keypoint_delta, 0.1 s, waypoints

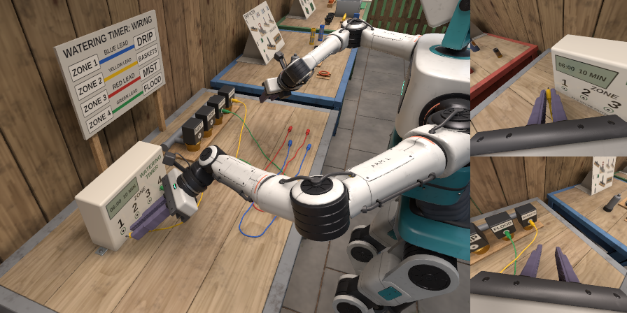R 121 558 1139, -28 69 67, 92 0 38, 35. L -241 609 525, -75 61 -26, -33 0 95, 13. Base. Camera 691, 0 59 81, 100 1 0

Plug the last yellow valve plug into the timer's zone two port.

R498504493512501508515500500 L508500501502501501491501524 B500500500
